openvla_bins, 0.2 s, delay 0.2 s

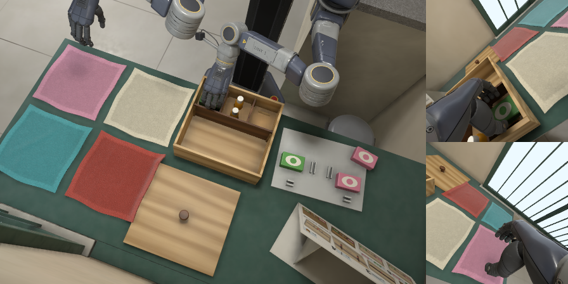R -367 -339 1056, -7 36 93, -40 85 -35, 62, tips 15 8 125, 21 85 125, 4 86 125, -12 86 122, -28 89 109. L -8 -164 1174, -7 37 93, 40 -84 36, 56, tips 14 -10 124, 21 -80 125, 3 -83 125, -13 -81 122, -28 -81 110. Base. Camera 1130, 7 -36 -93

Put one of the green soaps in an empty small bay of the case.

128 128 128 128 128 128 166 128 128 128 128 128 128 128 128 128 128 128 128 128 128 128 128 128 127 128 128 128 190 129 127 129 128 128 128 128 128 129 128 128 128 128 128 128 128 128 128
